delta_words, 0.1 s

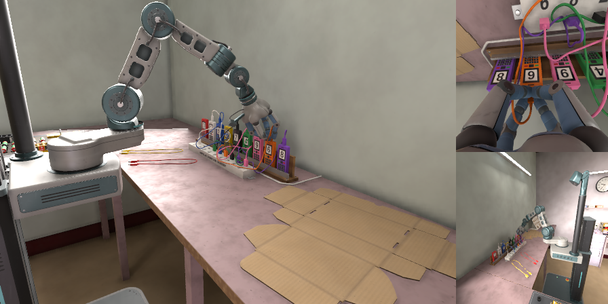R 151 274 1081, 47 85 24, 21 -37 91, 3, tips 0 -8 154, 7 0 154, 0 14 156, -18 0 158. Base. Camera 416, 0 30 95, 100 -1 0

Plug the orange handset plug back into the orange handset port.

R left 1 down 4 tipleft 2 close 3t500528478i460500461m500454458r551500454 B500500500
